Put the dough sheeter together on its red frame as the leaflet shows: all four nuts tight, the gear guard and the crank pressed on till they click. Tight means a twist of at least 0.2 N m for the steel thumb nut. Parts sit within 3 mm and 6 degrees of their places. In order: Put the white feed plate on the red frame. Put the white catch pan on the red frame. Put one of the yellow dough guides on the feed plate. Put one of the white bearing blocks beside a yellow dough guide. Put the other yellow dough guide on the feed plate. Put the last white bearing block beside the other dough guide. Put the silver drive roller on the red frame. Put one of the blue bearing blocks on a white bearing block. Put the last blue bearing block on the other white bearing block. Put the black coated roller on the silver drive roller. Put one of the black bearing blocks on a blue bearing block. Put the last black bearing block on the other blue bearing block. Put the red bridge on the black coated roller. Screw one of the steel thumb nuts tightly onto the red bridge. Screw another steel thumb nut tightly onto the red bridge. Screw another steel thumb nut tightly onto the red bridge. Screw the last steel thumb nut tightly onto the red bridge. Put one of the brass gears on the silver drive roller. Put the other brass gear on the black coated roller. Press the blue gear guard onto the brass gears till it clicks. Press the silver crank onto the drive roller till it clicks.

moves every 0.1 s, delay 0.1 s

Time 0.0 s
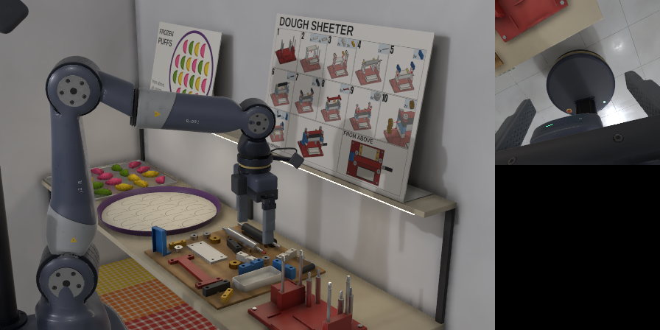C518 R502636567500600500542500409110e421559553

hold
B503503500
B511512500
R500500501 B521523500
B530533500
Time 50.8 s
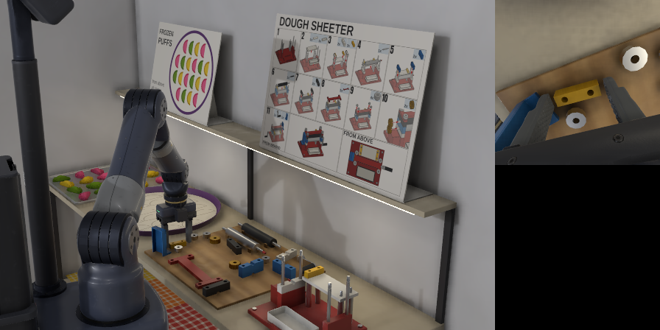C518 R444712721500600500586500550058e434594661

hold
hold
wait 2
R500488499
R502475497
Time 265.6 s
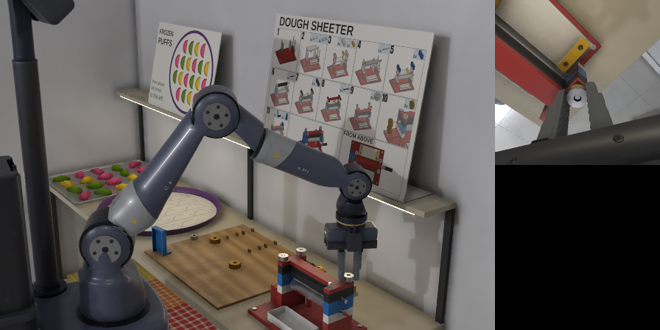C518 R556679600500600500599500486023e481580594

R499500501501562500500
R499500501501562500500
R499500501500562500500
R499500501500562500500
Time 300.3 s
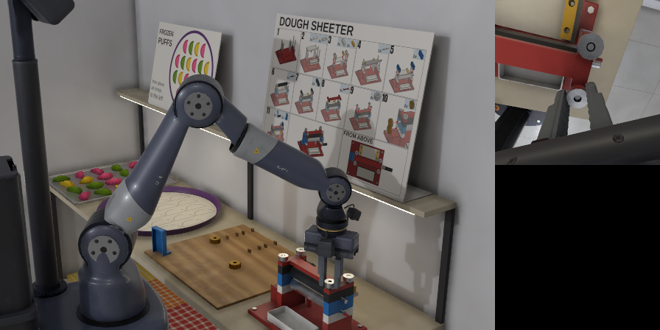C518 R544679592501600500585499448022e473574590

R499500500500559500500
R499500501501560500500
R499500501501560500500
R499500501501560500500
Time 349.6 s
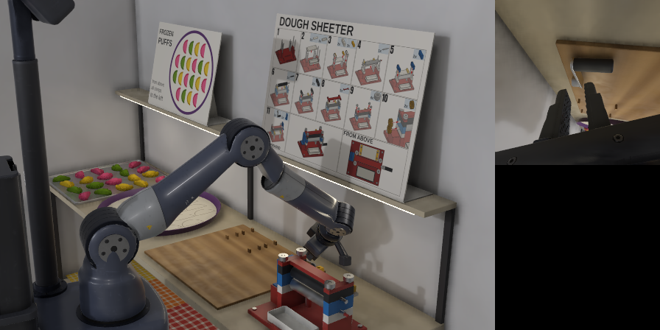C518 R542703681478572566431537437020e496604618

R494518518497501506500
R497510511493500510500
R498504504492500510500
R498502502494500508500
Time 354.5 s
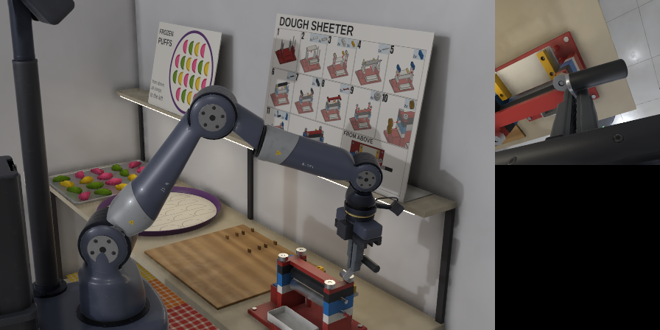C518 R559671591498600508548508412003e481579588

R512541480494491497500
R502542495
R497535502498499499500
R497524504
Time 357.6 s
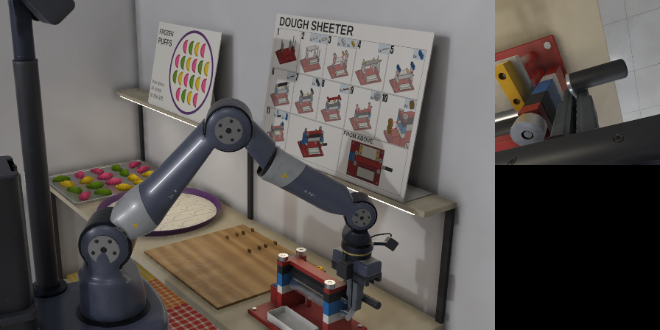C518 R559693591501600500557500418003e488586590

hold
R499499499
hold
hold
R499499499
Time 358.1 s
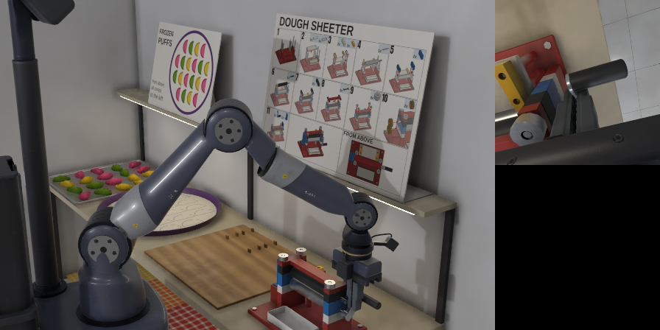C518 R559693591501600501557500418003e488586590

R500499498
R500499497
R500499497
R500499497
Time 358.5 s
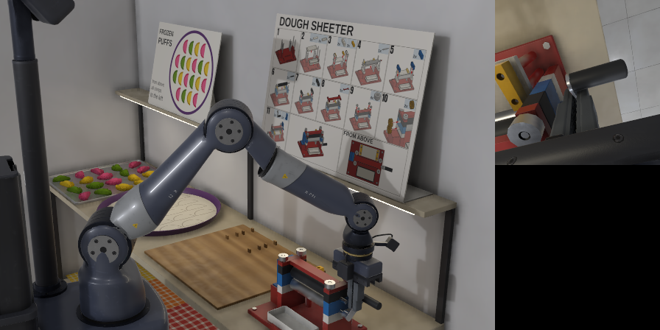C518 R559693591501600501557500418003e489586589

R501499496
R499499499
hold
hold
hold
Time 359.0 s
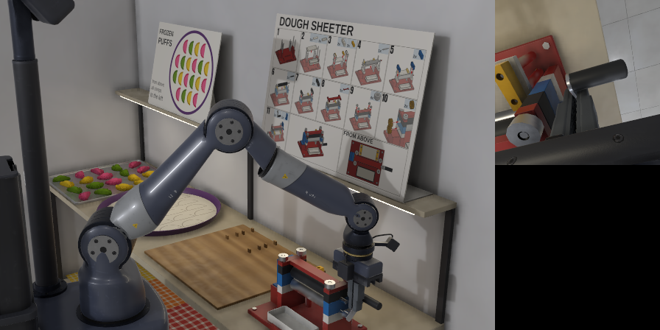C518 R559693590501600501557500418003e489587589

R499499499
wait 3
R498499500500500500510
R498499500500500500509
hold
hold
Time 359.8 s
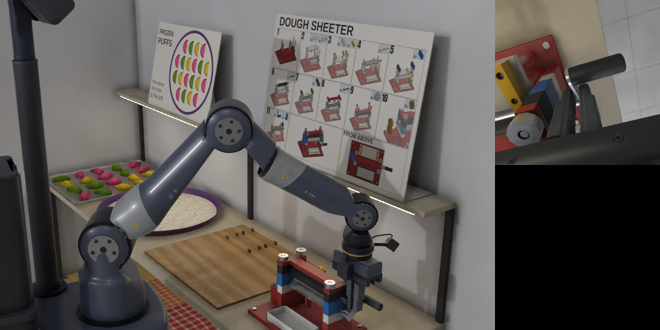C518 R559693590501600501557500418012e488586589

hold
hold
hold
hold
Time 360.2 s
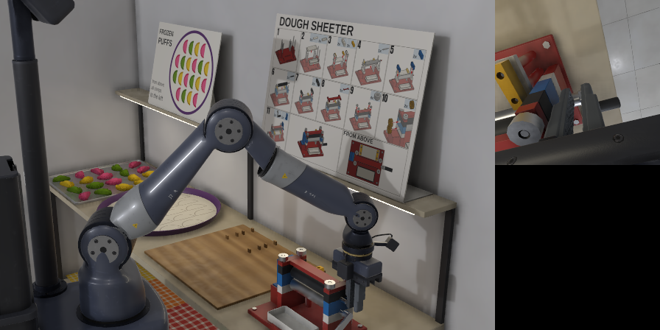C518 R559693591500600501557500418012e488586589

hold
hold
hold
hold
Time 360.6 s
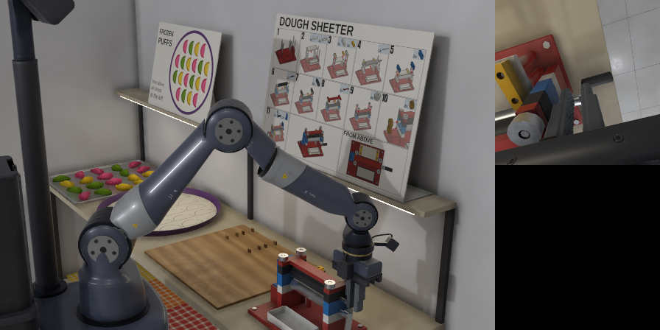C518 R559693591500600501557500418012e488586589

hold
hold
R503492494
R506483489
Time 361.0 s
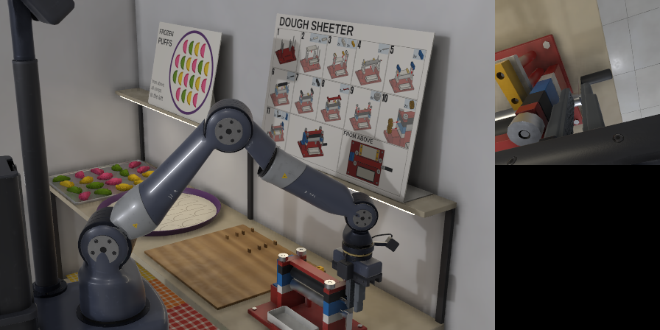C518 R559693591500600501557500418012e488586589

R501473489500496498500
R491466494501492497521
R478458500502489496500
R466456506503487496540
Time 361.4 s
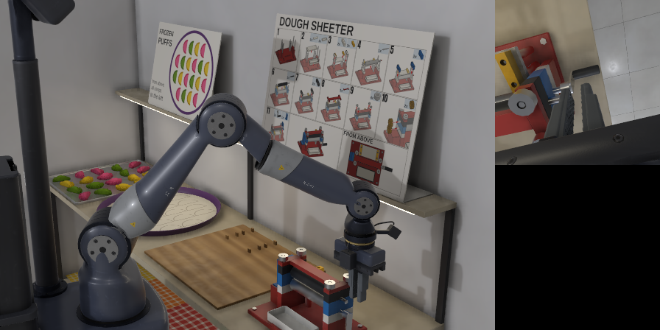C518 R559682587503600501562499421014e484582588

R457459511503486495540
R452465513502486495540
R447473515502485495540
R446479516502485494540
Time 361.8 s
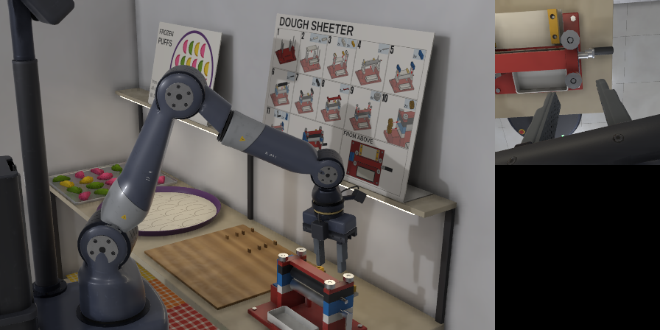C518 R542665591510599506576497435050e462567588

R449486513501487495500
R453490511501488496500
R466492505501491497500
R479492501501494498500
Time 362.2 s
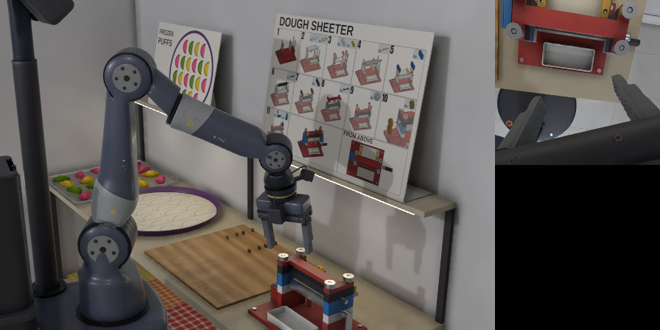C518 R518658597517598511588490454090e433559589

R491495499
R498498499500499500500
hold
hold
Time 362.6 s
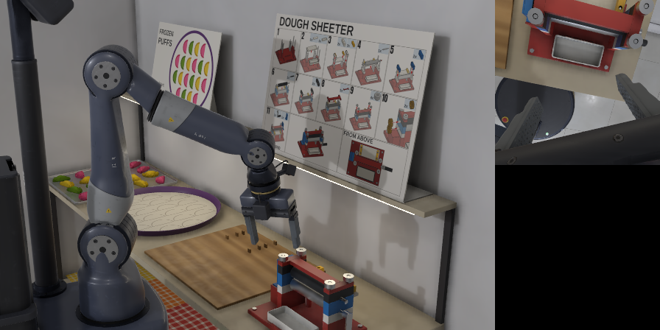C518 R514656597518598512590489457090e430558589

hold
hold
hold
hold
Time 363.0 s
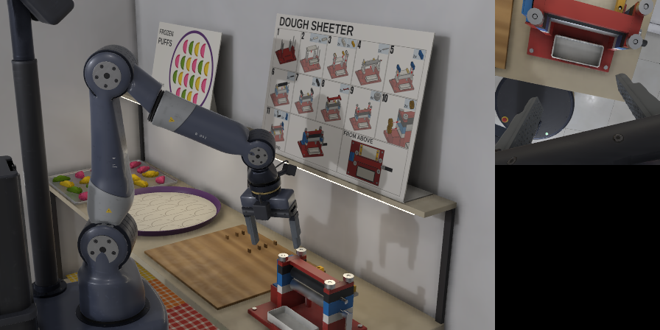C518 R514656597518598512590489457090e430558589

hold
hold
hold
hold
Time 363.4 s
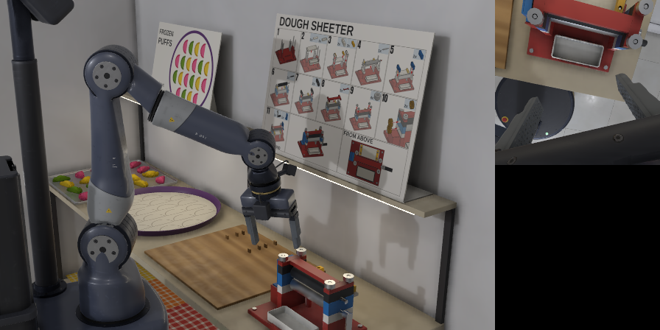C518 R514656597518598512590489457090e430558589

done
